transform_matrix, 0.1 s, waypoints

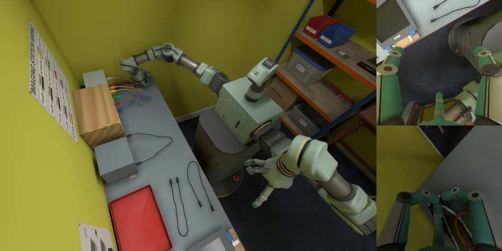R 330 -659 808, -53 -11 -84, 82 17 -54, 7, tips 0 -8 131, 13 5 134, -12 3 132. L 270 334 1126, 0 0 -100, 0 -100 0, 142, tips 0 82 147, 71 -41 147, -71 -41 147. Base. Camera 630 328 1714, -34 -45 -82, -86 49 9
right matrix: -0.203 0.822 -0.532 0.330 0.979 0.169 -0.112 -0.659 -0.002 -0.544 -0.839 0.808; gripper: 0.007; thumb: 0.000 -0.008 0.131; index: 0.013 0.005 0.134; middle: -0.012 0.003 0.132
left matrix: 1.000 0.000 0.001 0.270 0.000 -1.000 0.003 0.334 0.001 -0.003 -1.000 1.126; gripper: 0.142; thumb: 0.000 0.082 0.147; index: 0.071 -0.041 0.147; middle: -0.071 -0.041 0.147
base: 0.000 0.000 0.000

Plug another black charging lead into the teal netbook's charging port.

right matrix: -0.207 0.824 -0.528 0.329 0.978 0.174 -0.112 -0.659 0.000 -0.540 -0.842 0.809; gripper: 0.000; thumb: 0.000 -0.008 0.130; index: 0.006 0.003 0.129; middle: -0.006 0.004 0.129
left matrix: 1.000 0.000 -0.002 0.270 0.000 -1.000 -0.003 0.333 -0.002 0.003 -1.000 1.126
base: 0.000 0.000 0.001
